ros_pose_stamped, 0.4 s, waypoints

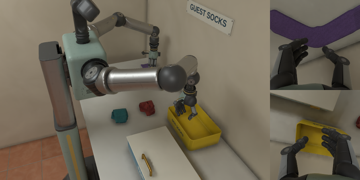R 502 -300 204, 1 0 -100, -32 95 0, 38, tips 0 -29 145, 23 27 147, 0 27 146, -23 27 146. L 621 412 90, -1 -2 -100, 55 83 -2, 41, tips 0 30 145, 23 -28 147, 0 -28 147, -23 -28 147. Base. Camera -48 -1065 1017, 27 77 -58, 94 -33 -1
right_pose: {position: {x: 0.5020, y: -0.3001, z: 0.2039}, orientation: {x: -0.164, y: 0.986, z: 0.001, w: 0.005}}
right_gripper: {position: 0.0378}
right_thumb: {thumb_x: 0.0000, thumb_y: -0.0285, thumb_z: 0.1446}
right_index: {index_x: 0.0230, index_y: 0.0269, index_z: 0.1466}
right_middle: {middle_x: 0.0000, middle_y: 0.0270, middle_z: 0.1463}
right_ring: {ring_x: -0.0230, ring_y: 0.0265, ring_z: 0.1463}
left_pose: {position: {x: 0.6215, y: 0.4121, z: 0.0903}, orientation: {x: -0.288, y: -0.958, z: 0.012, w: 0.001}}
left_gripper: {position: 0.0406}
left_thumb: {thumb_x: 0.0000, thumb_y: 0.0301, thumb_z: 0.1448}
left_index: {index_x: 0.0230, index_y: -0.0279, index_z: 0.1465}
left_middle: {middle_x: 0.0000, middle_y: -0.0282, middle_z: 0.1468}
left_ring: {ring_x: -0.0230, ring_y: -0.0278, ring_z: 0.1468}
base: {forward: 0.0000, left: 0.0000, turn_left: 0.000}

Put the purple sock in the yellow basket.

right_pose: {position: {x: 0.5016, y: -0.3003, z: 0.2027}, orientation: {x: -0.164, y: 0.986, z: 0.001, w: 0.004}}
right_gripper: {position: 0.0388}
right_thumb: {thumb_x: 0.0000, thumb_y: -0.0287, thumb_z: 0.1445}
right_index: {index_x: 0.0230, index_y: 0.0273, index_z: 0.1466}
right_middle: {middle_x: 0.0000, middle_y: 0.0271, middle_z: 0.1462}
right_ring: {ring_x: -0.0230, ring_y: 0.0262, ring_z: 0.1461}
left_pose: {position: {x: 0.6201, y: 0.4115, z: 0.0191}, orientation: {x: -0.288, y: -0.957, z: 0.033, w: 0.006}}
left_thumb: {thumb_x: 0.0000, thumb_y: 0.0302, thumb_z: 0.1446}
left_index: {index_x: 0.0230, index_y: -0.0279, index_z: 0.1462}
left_middle: {middle_x: 0.0000, middle_y: -0.0283, middle_z: 0.1467}
left_ring: {ring_x: -0.0230, ring_y: -0.0279, ring_z: 0.1468}
base: {forward: 0.0003, left: 0.0000, turn_left: 0.000}
